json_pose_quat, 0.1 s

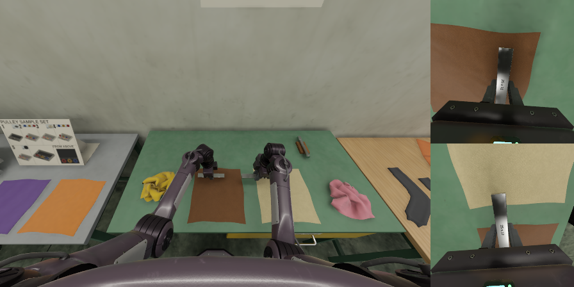R 500 -216 979, 0 14 -99, -100 1 0, 25. L 533 20 925, 0 -13 -99, 100 -2 0, 25. Base. Head 0 49. Camera 136 -1 1653, 66 0 -75, 0 -100 0
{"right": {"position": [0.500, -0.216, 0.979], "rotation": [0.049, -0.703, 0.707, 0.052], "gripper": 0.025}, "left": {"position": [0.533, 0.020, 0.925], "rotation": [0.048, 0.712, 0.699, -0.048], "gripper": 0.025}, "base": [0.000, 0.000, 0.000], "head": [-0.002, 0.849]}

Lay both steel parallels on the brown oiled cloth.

{"right": {"position": [0.481, -0.218, 0.964], "rotation": [0.049, -0.705, 0.705, 0.052], "gripper": 0.018}, "left": {"position": [0.533, 0.006, 0.921], "rotation": [0.049, 0.712, 0.699, -0.049], "gripper": 0.018}, "head": [-0.004, 0.847]}
